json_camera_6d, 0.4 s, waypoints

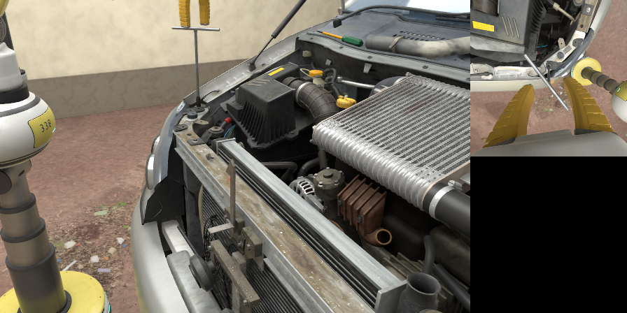R -129 -428 1291, 0 90 43, -66 32 -68, 64. Camera 1480, 0 -90 -43
{"arm": {"position": [-0.129, -0.428, 1.291], "rotation": [0.754, 0.281, -0.594, -0.657, 0.324, -0.681], "gripper": 0.064}}

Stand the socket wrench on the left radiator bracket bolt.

{"arm": {"position": [-0.129, -0.428, 1.291], "rotation": [-0.059, 0.426, -0.903, -0.998, -0.026, 0.053], "gripper": 0.064}}
